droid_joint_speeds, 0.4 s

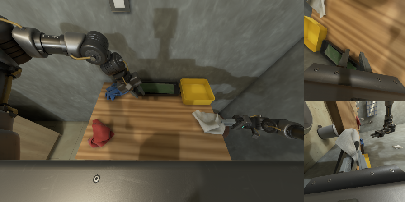R joints 39 69 -90 69 -6 83 -57, 376 -429 10, 7 99 -10, 1 10 99, 20. L joints 102 28 -106 114 -51 8 12, 476 67 160, -1 -43 -90, -24 88 -41, 30. Torso joints 717. Base. Head 0 55. Camera 122 0 602, 57 0 -82, 0 -100 0

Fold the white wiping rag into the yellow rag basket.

[0.00, 0.00, 0.00, -0.01, 0.00, 0.00, 0.00, 0.89, 0.00, 0.00, 0.00, 0.00, 0.00, 0.00, 0.00, 0.73, 0.000, 0.000, 0.000, 0.000, 0.00, 0.00]
